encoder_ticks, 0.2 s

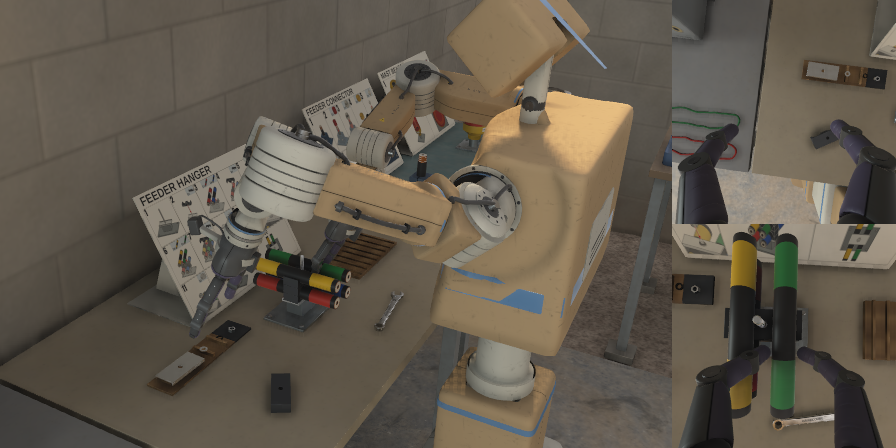R joints 97 1 -113 97 -68 -19 -84, 432 -75 112, 40 0 -92, 0 -100 0, 29, tips 0 -23 145, 0 23 146. L joints 135 55 -129 128 -71 -1 -103, 389 366 245, 34 6 -94, 17 -99 0, 105, tips 0 61 146, 0 -60 147. Torso joints 589. Base. Camera -251 1210 894, 41 -81 -43, -88 -47 4
3157,2055,757,3149,1270,1831,1093,29,0,-23,145,0,23,146,3588,2670,585,3501,1244,2040,881,105,0,61,146,0,-60,147,589,0,0,2048

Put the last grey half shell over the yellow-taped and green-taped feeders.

3164,2055,762,3153,1265,1837,1096,33,0,-25,146,0,25,146,3581,2664,587,3507,1248,2034,892,105,0,62,146,0,-60,147,589,0,0,2048
